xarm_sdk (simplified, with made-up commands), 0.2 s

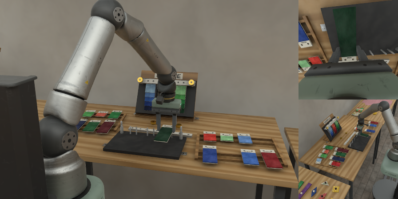R 507 -201 73, 0 0 -100, -1 100 0, 51. Base. Camera -618 -448 533, 92 26 -28, 27 -96 -1
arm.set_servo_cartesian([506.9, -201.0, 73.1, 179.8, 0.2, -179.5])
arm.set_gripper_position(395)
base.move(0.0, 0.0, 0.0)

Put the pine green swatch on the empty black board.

arm.set_servo_cartesian([506.9, -201.0, 70.1, 179.8, 0.2, -179.5])
arm.set_gripper_position(355)
base.move(0.0, 0.2, 0.0)
